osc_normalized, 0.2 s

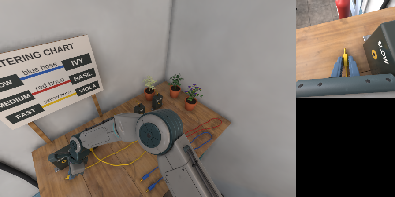R -121 607 875, -49 11 -87, 23 97 0, 13. Base. Head 46 43. Camera -19 210 1549, 51 52 -68, 72 -70 0

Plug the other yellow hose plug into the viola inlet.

[0.014, -0.002, 0.162, 0.002, 0.003, -0.027, 0.99, 0.000, 0.000, 0.000, 0.000, 0.000]
